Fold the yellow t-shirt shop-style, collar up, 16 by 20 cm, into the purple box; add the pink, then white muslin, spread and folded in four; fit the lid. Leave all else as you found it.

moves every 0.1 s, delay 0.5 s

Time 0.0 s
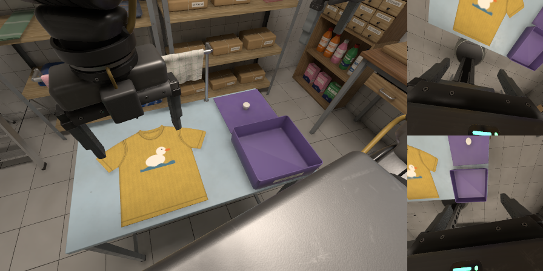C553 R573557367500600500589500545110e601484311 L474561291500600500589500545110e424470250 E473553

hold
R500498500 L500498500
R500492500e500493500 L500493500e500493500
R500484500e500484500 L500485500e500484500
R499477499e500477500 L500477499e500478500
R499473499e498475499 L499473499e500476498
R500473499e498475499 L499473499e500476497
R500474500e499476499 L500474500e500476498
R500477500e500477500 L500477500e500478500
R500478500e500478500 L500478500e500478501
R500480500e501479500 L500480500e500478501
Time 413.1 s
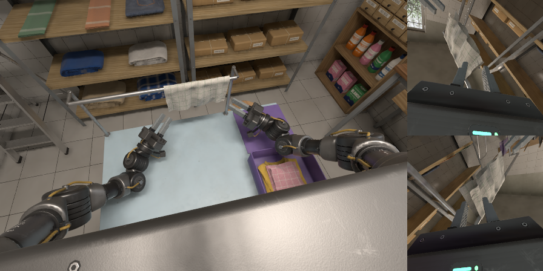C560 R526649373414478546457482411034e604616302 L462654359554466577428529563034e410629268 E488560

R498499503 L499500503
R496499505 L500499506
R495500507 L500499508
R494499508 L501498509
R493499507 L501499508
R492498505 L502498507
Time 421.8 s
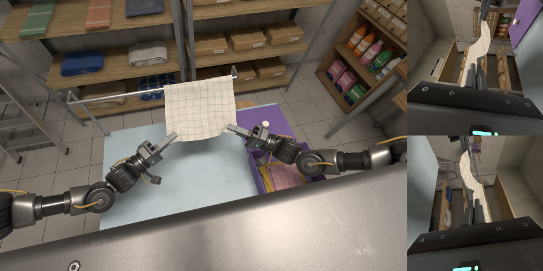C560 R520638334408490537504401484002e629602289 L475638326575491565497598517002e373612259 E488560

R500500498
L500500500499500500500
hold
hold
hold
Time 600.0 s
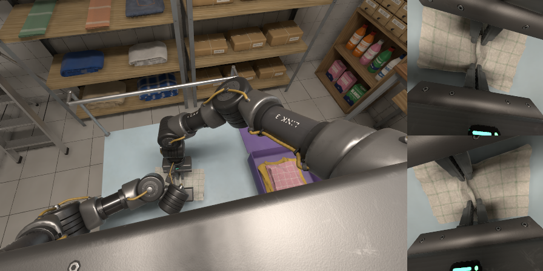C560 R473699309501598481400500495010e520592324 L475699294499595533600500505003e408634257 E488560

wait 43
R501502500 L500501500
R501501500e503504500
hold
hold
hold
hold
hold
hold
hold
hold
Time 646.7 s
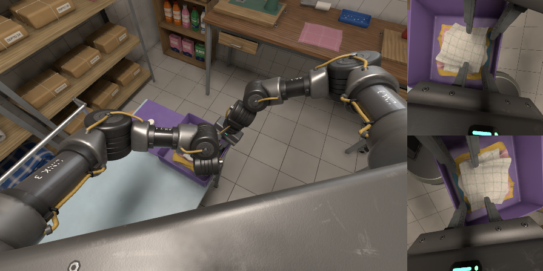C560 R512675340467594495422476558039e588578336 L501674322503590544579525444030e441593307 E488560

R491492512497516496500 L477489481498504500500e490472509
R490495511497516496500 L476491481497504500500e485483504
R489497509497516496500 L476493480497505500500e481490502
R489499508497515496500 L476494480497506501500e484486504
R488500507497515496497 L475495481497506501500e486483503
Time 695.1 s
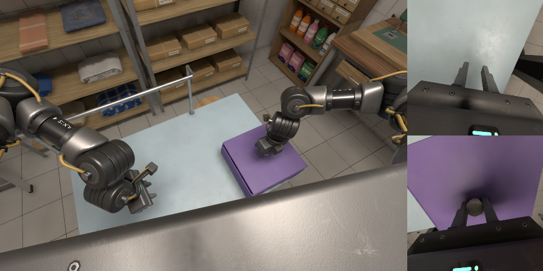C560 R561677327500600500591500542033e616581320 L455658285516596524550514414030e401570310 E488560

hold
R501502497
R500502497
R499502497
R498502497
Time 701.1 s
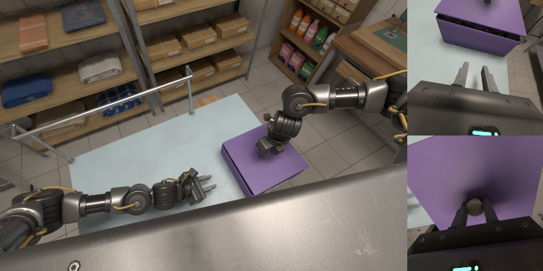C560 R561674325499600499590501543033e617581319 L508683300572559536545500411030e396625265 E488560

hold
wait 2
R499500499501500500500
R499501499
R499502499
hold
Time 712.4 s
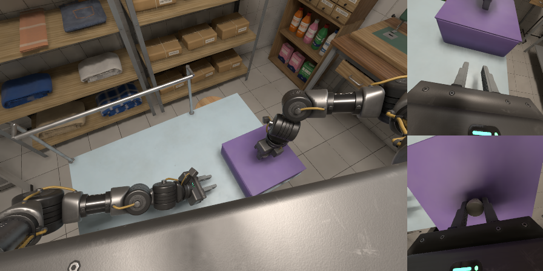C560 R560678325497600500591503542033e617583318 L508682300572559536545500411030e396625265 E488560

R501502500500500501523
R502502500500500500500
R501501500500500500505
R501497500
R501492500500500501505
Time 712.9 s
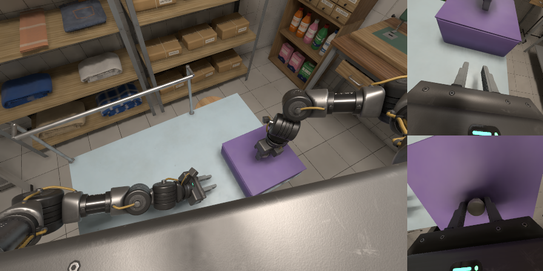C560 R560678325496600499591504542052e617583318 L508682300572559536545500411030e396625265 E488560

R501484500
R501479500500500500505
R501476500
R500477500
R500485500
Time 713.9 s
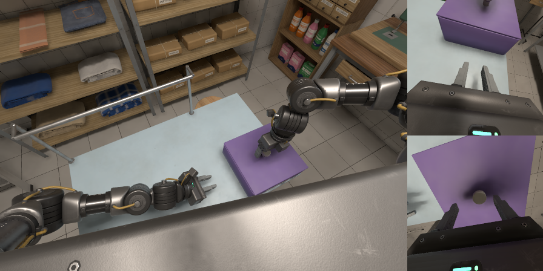C560 R560666325496600499591504542080e620577319 L508683300572559536545500411030e396625265 E488560

R511479507501496498500e504471506
R516475508501495497500e507470503
R521475510500494498500e511469498
R524478511500494499500e514471493
R526481512500494499500e517479488
R527483513500494500500e518486484
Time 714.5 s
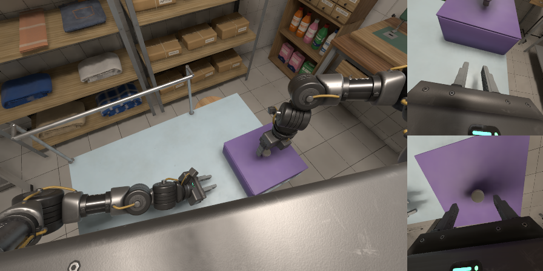C560 R562662326497600499590503544080e620570320 L508683300572559536545500411030e396625265 E488560

R528486513500494500500
R529487514500494500500
R530490514500494500500
R530493514500495500500
R524496510500496499500
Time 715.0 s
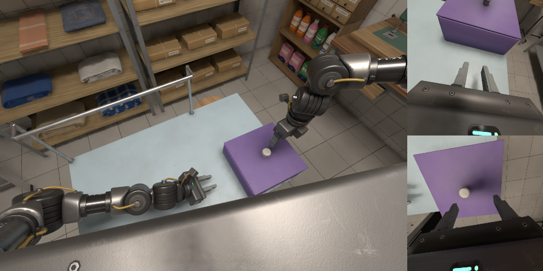C560 R573651332500600500585500553080e628558316 L508683300572559536545500411030e396625265 E488560

R516498507
R508499504500499500500
hold
hold
hold
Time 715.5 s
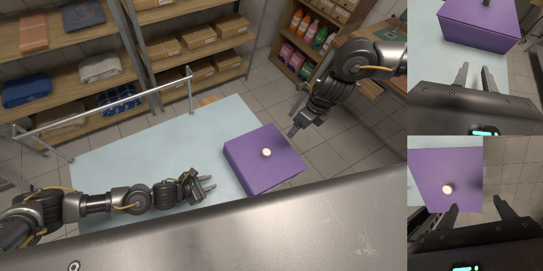C560 R588646339499600500579501561080e636555308 L508683300572559536545500411030e396625265 E488560

hold
L495496497499500501505
L488492494499500503515
L480486491498500505500
L476482488497500506517
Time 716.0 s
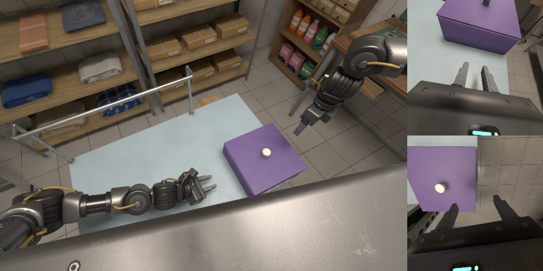C560 R591646340500600500578501562080e636554307 L508683300572559536545500411030e396625265 E488560

L474480487497500506500
L473480486497500506510
L473480486497500506500e477480506
L473480486497500506511
L473481486496500506500
L474482486496500506503
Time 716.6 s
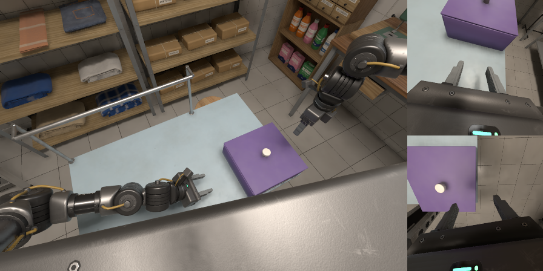C560 R591646340500600500578501562080e636554307 L500677296568565534545500411055e387620265 E488560

L480485490497500505500
L487490493498500504500
L493495497
hold
hold
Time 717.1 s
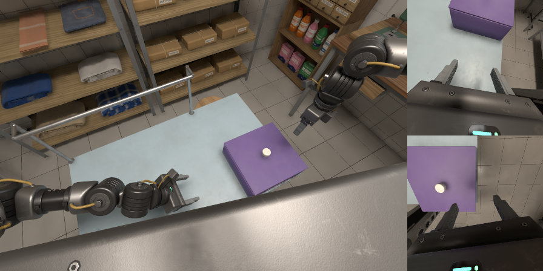C560 R591645340500600500578501562080e636554307 L486666289561573531545500411080e376610267 E488560

hold
hold
hold
hold
hold
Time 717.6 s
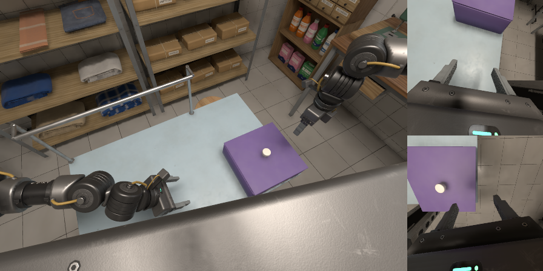C560 R591645340500600500578501562080e636554307 L481663286557577529545500411079e374606269 E488560

hold
hold
hold
hold
hold
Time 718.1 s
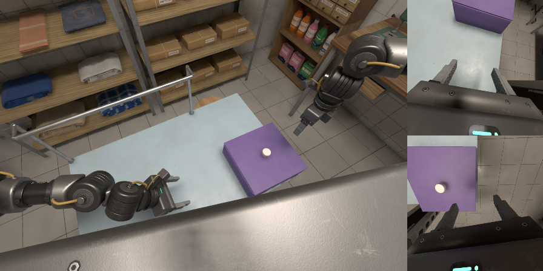C560 R591645340500600500578500562080e636554307 L481663286557577529545500411079e374606270 E488560

hold
hold
hold
hold
hold
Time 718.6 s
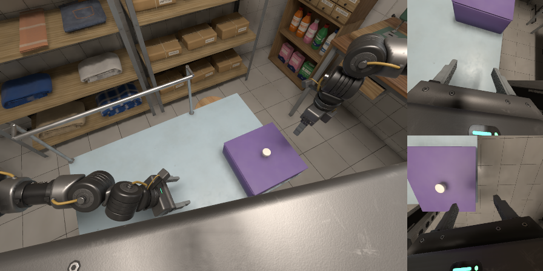C560 R591645340500600500578501562080e636554307 L481663286557577529545500411079e374606270 E488560

done
